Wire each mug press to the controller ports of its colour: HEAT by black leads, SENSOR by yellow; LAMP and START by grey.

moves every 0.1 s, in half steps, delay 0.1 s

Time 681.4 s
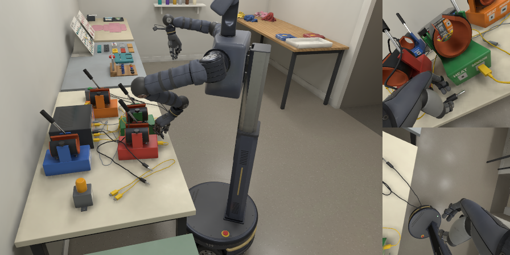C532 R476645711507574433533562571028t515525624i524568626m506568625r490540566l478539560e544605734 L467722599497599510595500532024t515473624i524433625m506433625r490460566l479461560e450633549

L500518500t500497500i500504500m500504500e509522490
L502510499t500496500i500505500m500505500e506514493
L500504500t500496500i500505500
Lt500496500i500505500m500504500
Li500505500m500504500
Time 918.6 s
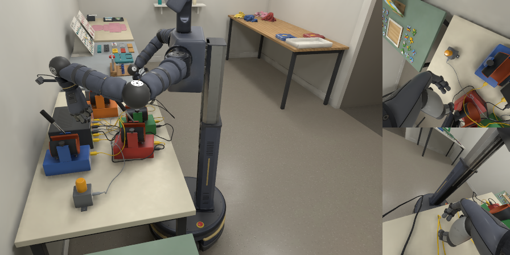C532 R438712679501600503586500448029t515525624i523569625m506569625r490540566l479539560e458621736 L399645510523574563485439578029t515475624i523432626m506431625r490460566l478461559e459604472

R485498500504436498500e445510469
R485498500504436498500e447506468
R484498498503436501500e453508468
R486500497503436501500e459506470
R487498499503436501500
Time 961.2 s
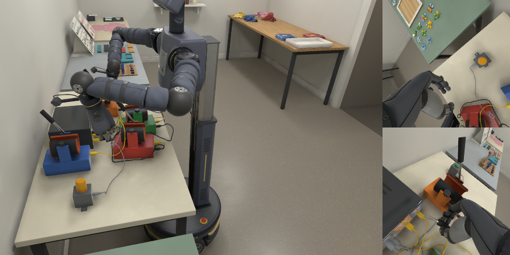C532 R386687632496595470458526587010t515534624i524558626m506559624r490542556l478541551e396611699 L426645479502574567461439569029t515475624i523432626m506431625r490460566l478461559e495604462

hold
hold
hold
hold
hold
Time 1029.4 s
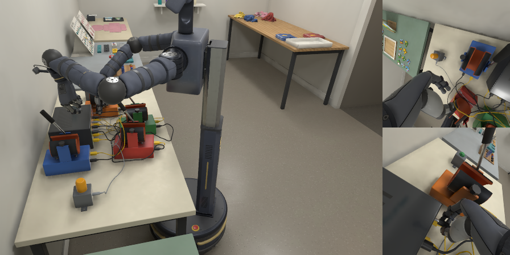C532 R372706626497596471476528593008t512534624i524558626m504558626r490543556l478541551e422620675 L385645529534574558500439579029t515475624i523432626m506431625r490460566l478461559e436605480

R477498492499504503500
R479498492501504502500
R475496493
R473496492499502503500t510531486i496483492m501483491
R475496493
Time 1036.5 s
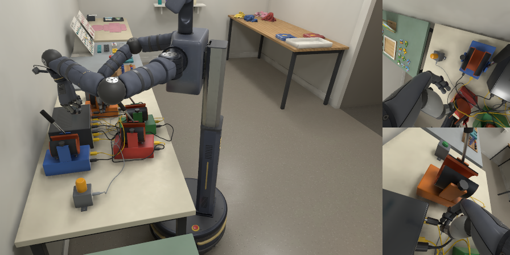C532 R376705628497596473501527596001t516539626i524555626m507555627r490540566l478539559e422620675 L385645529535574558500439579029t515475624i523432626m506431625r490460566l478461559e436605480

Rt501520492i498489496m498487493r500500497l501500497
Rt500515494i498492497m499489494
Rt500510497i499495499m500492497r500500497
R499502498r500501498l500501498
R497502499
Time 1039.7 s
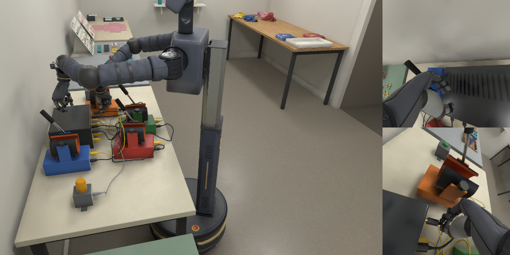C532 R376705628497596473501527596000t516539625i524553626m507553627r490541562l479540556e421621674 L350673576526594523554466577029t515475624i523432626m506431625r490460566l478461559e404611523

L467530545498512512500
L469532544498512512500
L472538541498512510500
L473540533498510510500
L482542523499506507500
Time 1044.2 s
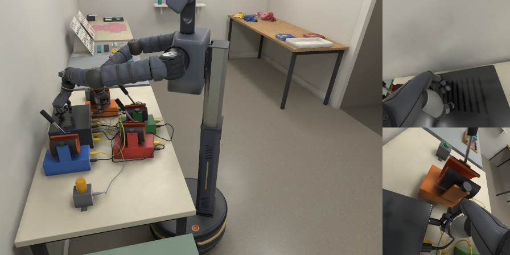C532 R374705627499597474501526596000t514540625i524555626m506552626r490541562l478540556e421622670 L339691592515598516569478569029t515475624i524431625m506430625r490460566l478461559e401620542

Rt503515495m500491497r500500498 Lm500501500
Rt503516494i498489496m499491496l501501499
R470504491t502517493m499490495r499501498 Li500499501
R477504492t502518493i498488496l500500499
R479504492t503519492i498487495m499489494l500500499 Li500499501
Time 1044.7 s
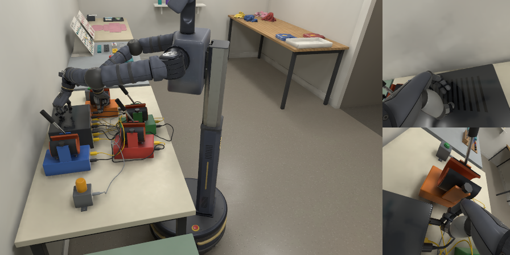C532 R373705627499597474501526597000t514541625i523556627m506552626r490541559l479541554e421622669 L339691592515598516569478569029t515475624i524430625m506431626r490460566l478461559e401620542

Rt503520492r500501499l500500498
Rt503521492i497486495m499488494r500501499
R476504491t503522491r500501498
Rt503523490i497485494m500487493l500501499
R474504491t503524490 L498528501i501498501
R473504492m498486493r500500499l500501499 L498532501
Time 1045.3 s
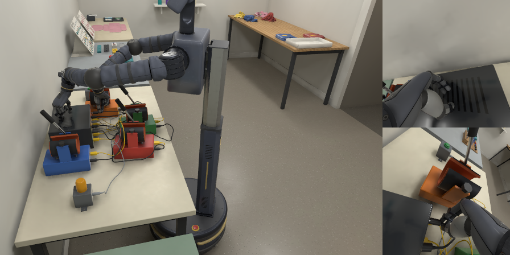C532 R373705627498597474501526597000t515542625i524555627m507552626r490543557l478541552e421622670 L339691591515598516569478569029t515475624i523432625m506432625r490460566l478461559e401620542

R471502493
Rt502524489
Rt502525489i495484494
hold
Li501497502
Li501496502
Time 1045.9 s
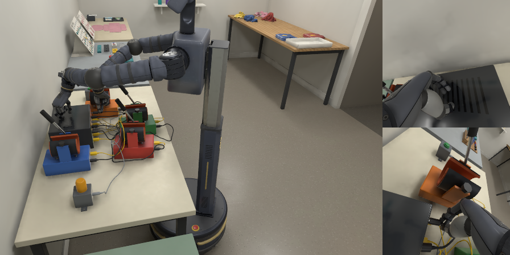C532 R373705628499597474502526597000t516541625i525555627m508552626r490543556l478542551e421622670 L339691591514598516569479569028t515475624i524433625m506432625r490460566l478461559e401620542

hold
R470504491
R467502490
R465500489 Li501495501
R465500489
R467500488
R480506489t502523490i496486494m497487493
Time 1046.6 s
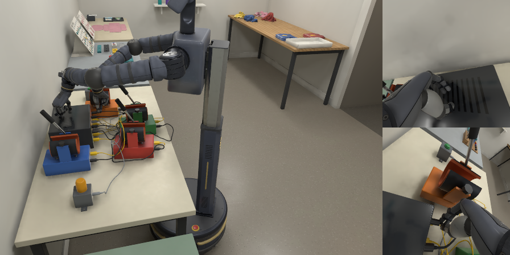C532 R371704627498596474501527596000t516541625i525554627m508552627r490543556l478542551e421622669 L339691591514598516569479569028t515475624i523433626m506432625r490460566l478461559e401620542

R484506489t501517494i496489496m497490495 L503530503i502493501
R484508489t500511496i497492497m498492496r500500501l501499501
R484510489t500509497m498493497r500499503l501499503
R488510492i498492497r500499504l501499503 Li502494502
R487510495r500499503l501499503
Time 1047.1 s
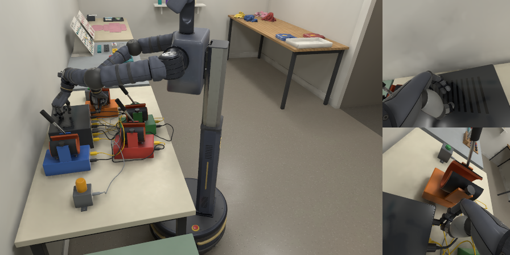C532 R370704627497596474501526596000t515541625i525555627m507552626r490542558l478541552e421622668 L338692591514598516569479569028t515475624i523432625m506432625r490460566l478461559e401620542

R488510497r500499502
R488508498 Li502494502
R488506498l500500501
R488504498
R490502498
R491502495
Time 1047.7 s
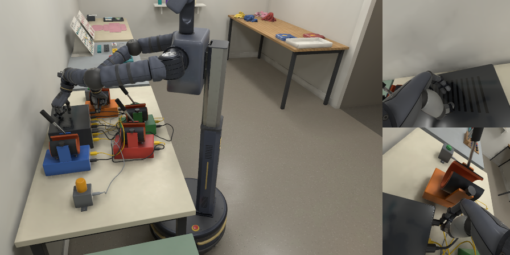C532 R370704627497596473501527596000t515540625i525554626m506551627r490541561l479540556e421622669 L338691591514598516569479569028t515475624i524432625m506431625r490460566l478461559e401620542

Li502493502
R495504493
R498506494
R497506497
Li503493502
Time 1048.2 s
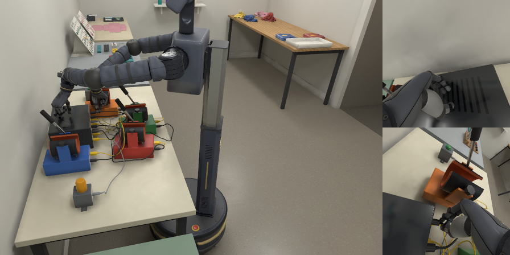C532 R370704627497596473501527596000t515541625i525555626m506551627r490541561l478540556e421621669 L338691591514598516569479570028t515475624i523433625m506432625r490460566l478461559e401620542

R494506496r500500501 Li503492502
hold
R495506498i498493498 L503528507
R497506499t500504498i499497499m500499498r500500501l501500501 L503512507
R502506499t500494500i500506500m500509499r500500502l500500502 L503494507i503491502
R503506501t500487500i500512500m500515499 L500488504i502493501
R503504501t499485500i500514499m500515499r500500502l500500502 L498486501
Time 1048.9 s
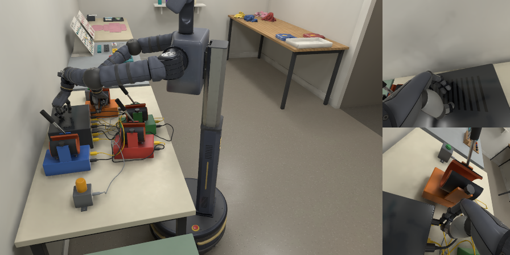C532 R371704627497596473501527596000t516540624i525556627m506553626r490541563l479540557e421621670 L339691591516597516569477569030t515475624i525428627m506431625r490460566l478461559e401619542

Ri499509499r500500502 L502486499i498505499
R503496501i499503499m500503500 L502486499i498507499
Rt500499500r500499501l500499501 Li498506499
L500498500i499503499
hold
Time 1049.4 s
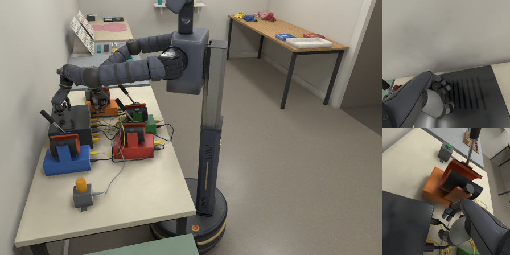C532 R371704627497596473501527596027t515526624i524568625m506568625r490541566l478540559e421621671 L339687592517597517569476569029t515475624i524430626m506431625r490460566l478461559e401618541

hold
hold
hold
R503502501
L503500501
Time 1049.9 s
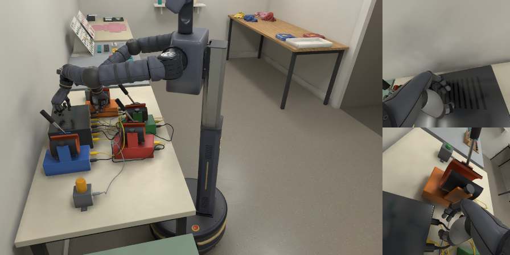C532 R371705627497596473501527596026t515526625i524568625m506567625r490540566l478539559e421621671 L339687592517597517569476569029t515475624i524432625m506431625r490460566l478461559e401618541

hold
hold
hold
R503488501499486503500 L502480499
R503476503497472503500 L503456497
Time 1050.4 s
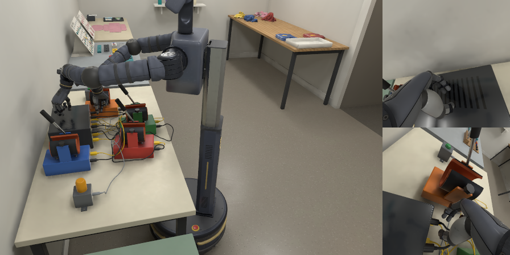C532 R371705627497596473500527596026t515526625i524568625m506567625r490540566l478539559e421621671 L339687592517597517569476569029t515475624i524432625m506431625r490460566l478461559e401618541

R504466505495460504500 L508432488
R507462506494452507500 L516418478
R508458508494448507500 L527414462
R509456507493452505500 L536418452
R515444509493474503500 L541424443
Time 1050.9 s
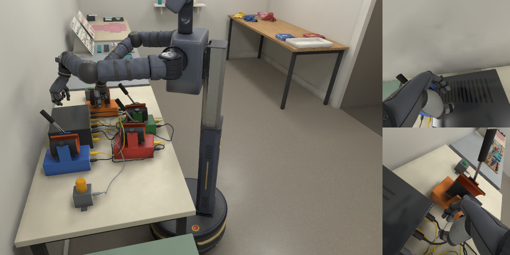C532 R373695628504595469460530587026t515526625i524568625m506567625r490540566l478539559e422613682 L343667585517597517569476569029t515475624i524432625m506431625r490460566l478461559e401608532

R520432511493496503500 L542426440
R523428514493506503500 L542426440
R527428517494508502500 L543426442
R527428517494508502500 L540430446
R527428517493506503500e523454538 L535436450
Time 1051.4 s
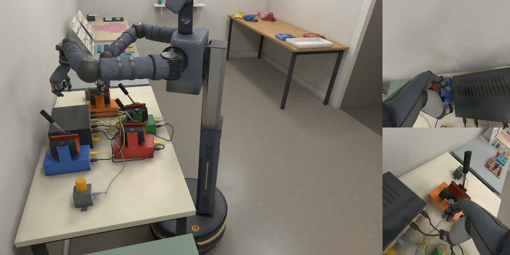C532 R379677632502593463456534583026t515526625i524568625m506567625r490540566l478539559e426602695 L355647570516597517569476569029t515475624i524432625m506431625r490460566l478461559e408599513

R527430517493506503500e525454537 L527452462
R527432517494508502500e522466532 L517468475
R521444513496506502500e519474524 L509484490
R515462509496504500500 L503496497
R506480504
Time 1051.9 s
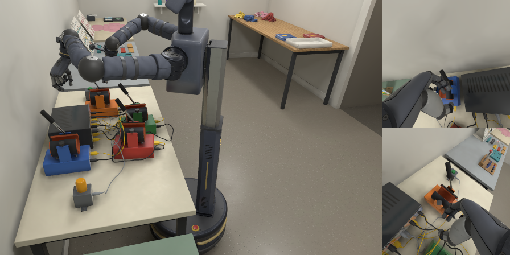C532 R385659635497591459460537584026t515526625i524568625m506567625r490540566l478539559e432592704 L360638562517597517569476569029t515475624i524432625m506431625r490460566l478461559e413595504

hold
hold
hold
hold
hold
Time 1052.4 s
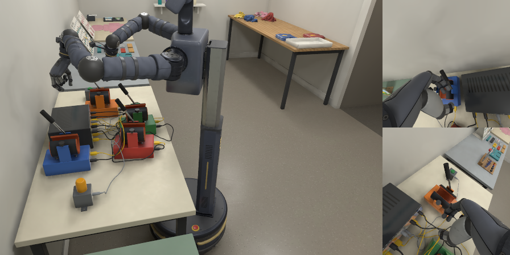C532 R386658636497591458461538584026t515526625i524568625m506567625r490540566l478539559e433591705 L360638562517597517569476569029t515475624i524432625m506431625r490460566l478461559e413595504

hold
hold
hold
L500500500
hold
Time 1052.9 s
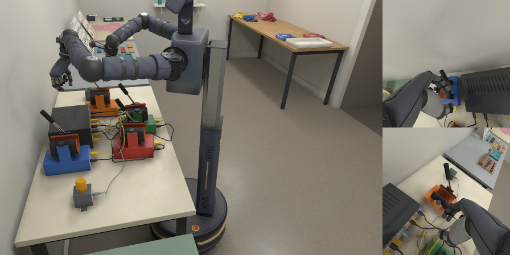C532 R386658636497591458461538584026t515526625i524568625m506567625r490540566l478539559e433591705 L360638562517597517569476569029t515475624i524432625m506431625r490460566l478461559e413595504

done
